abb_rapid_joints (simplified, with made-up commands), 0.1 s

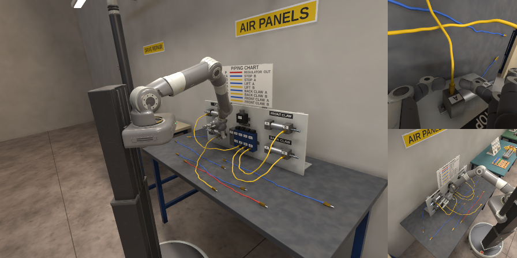R joints -33 70 27 79 2 31 -103, 393 598 127, -25 43 -87, -53 69 50, 26, tips 0 -26 157, 30 122 159, 0 24 160, -30 125 157. Torso joints 985. Base. Camera 315 -926 701, -5 95 -31, 99 2 -10
MoveAbsJ [-32.5,70.3,26.5,79.2,2.1,31.3,-102.8], v10, fine, tool0;
g_MoveTo 26.3;
Set_thumb [0.0,-25.7,157.4];
Set_index [30.3,122.3,159.2];
Set_middle [0.0,23.9,160.1];
Set_ring [-30.3,124.9,156.8];
Set_torso [984.7];
Set_base [0.0,0.0,0.0];

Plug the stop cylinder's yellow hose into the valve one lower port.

MoveAbsJ [-31.3,65.9,24.7,84.8,5.1,30.6,-101.1], v300, fine, tool0;
g_MoveTo 24.3;
Set_thumb [0.0,-25.6,157.6];
Set_index [30.3,125.7,155.9];
Set_middle [0.0,22.3,160.1];
Set_ring [-30.3,125.1,156.8];
Set_base [-0.2,0.0,0.0];
